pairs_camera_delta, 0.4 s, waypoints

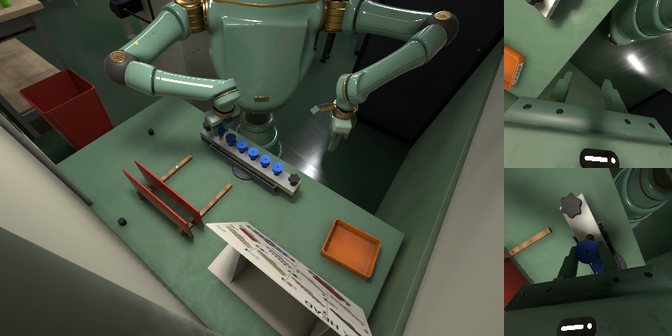R -115 -139 921, -18 39 90, 81 -47 36, 36. L 267 -92 842, -2 58 81, 13 -80 58, 56. Base. Camera 1657, 2 -58 -81

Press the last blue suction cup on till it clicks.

R: position x=-2 y=+0 z=+7 grip=-10 | L: position x=+0 y=+0 z=+0 | base forward=+0 left=+0 turn_left=+0.0
